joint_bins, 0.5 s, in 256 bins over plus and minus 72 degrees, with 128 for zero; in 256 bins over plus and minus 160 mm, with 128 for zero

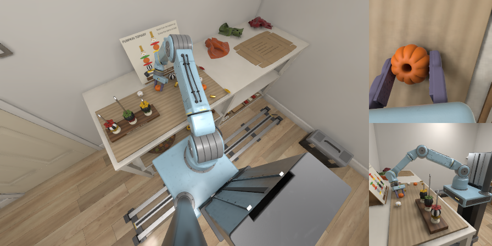R joints 21 64 13 71 -4 77 25, 640 -63 30, -18 52 -84, 94 34 0, 45. Torso joints 555. Camera -8 147 703, 37 -27 -89, -58 -81 0

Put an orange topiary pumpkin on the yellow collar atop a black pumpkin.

128 111 129 145 132 126 131 133 128
